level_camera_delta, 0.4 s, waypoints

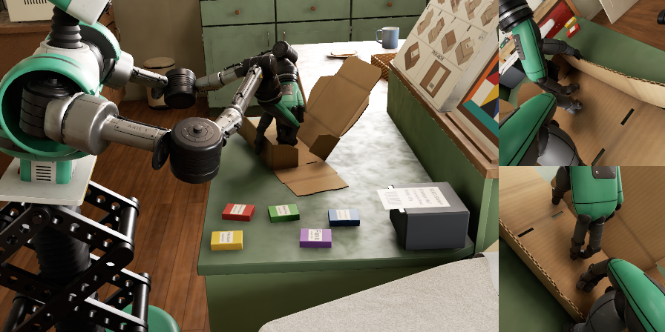R 25 542 1267, -30 94 -18, 80 34 50, 50, tips 16 11 124, 23 74 124, 6 78 124, -10 41 65, -21 39 58. L 65 551 1396, 3 100 -3, 5 2 100, 96, tips 16 10 123, 24 -106 124, 6 -106 126, -10 -40 66, -21 -39 60. Base. Camera 567, -2 42 91, 100 5 0

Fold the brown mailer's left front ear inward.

R503507499501500500521t499496500i501521500m500514502r500500500l500500502 L497518502506502503500t499500500i500500500m506505502r500500500l500499500
